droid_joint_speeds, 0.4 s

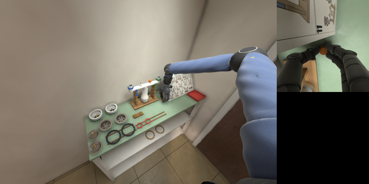R joints 102 42 -124 86 -64 10 -62, 845 -385 29, 0 0 -100, -96 -27 0, 18, tips 0 -22 177, 15 18 179, -15 20 178. Torso joints 729. Base. Head -8 38. Camera 144 -19 717, 78 -10 -62, -13 -99 0

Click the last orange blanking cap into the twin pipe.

[0.18, 0.07, 0.06, 0.21, -0.16, 0.03, 0.11, 1.00, 0.000, 0.073, -0.037, 0.000, -0.053, -0.027, 0.000, -0.057, -0.025, -0.001, 0.000, 0.000, 0.000, 0.00, 0.00]
